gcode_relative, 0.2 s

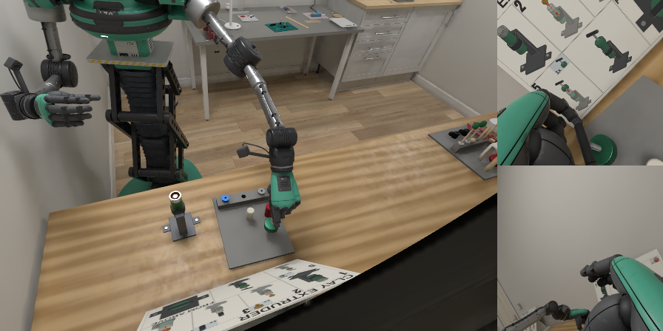R 433 48 353, -27 96 -6, 86 27 43, 96, tips 15 -12 123, 21 106 124, 4 106 125, -13 107 122, -28 104 102. L 586 524 108, 0 0 -100, -99 -13 0, 33, tips 15 -15 124, 15 -80 126, 7 -45 63, -10 -42 56, -22 -42 51. Camera 995 408 737, -69 5 -73, 1 100 7

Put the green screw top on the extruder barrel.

T2 G91 G1 X1.5 Y-13.5 Z15.3 A0.0 B0.0 C-4.3 S17.5
